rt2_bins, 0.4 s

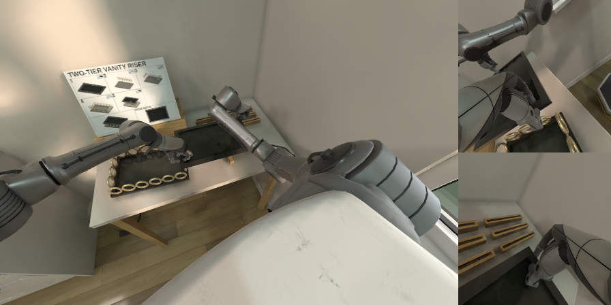R 616 -507 1015, 0 0 -100, 15 -99 0, 9, tips 17 32 122, 18 66 124, 7 49 68, -11 47 60. L 574 -136 1016, 0 0 -100, 32 95 0, 3, tips 18 -38 122, 19 -66 122, 7 -49 67, -12 -47 60. Base. Head -38 52. Camera 117 -49 1623, 48 -37 -80, -61 -79 0

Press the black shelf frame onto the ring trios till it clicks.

0 153 196 128 127 129 126 255 128 128 128 128 128 128 128 128 128 128 128 128 157 196 128 127 127 125 255 128 128 128 128 128 128 128 128 128 128 128 128 128 128 128 128 128
